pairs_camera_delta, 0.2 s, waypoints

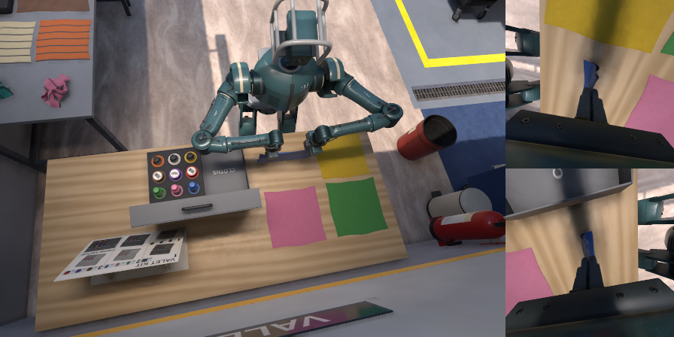R 73 -71 1264, -11 25 96, -16 -96 23, 2. L 277 -94 1293, -11 25 96, 15 96 -24, 2. Base. Camera 1287, 10 -31 -94

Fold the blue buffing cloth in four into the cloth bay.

R: position x=+1 y=+20 z=+7 rotation rx=+3.0 ry=-0.6 rz=+0.5 grip=+1 | L: position x=+2 y=+20 z=+7 rotation rx=+3.2 ry=-0.5 rz=+0.5 grip=+1 | base forward=+0 left=+0 turn_left=+0.0
